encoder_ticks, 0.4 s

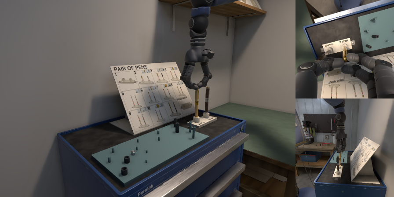R joints 121 54 -124 120 -75 11 90, 648 -348 163, 0 -1 -100, 45 89 -1, 0, tips 0 -13 159, 15 13 162, -15 2 156. Torso joints 820. Base. Camera 304 400 312, 62 -75 -23, -77 -63 -2
3420,2658,643,3416,1199,2170,3068,0,0,-13,159,15,13,162,-15,2,156,820,0,0,2048

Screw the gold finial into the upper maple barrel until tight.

3419,2659,644,3417,1201,2166,2973,0,0,-11,158,15,5,158,-15,6,158,820,0,0,2048
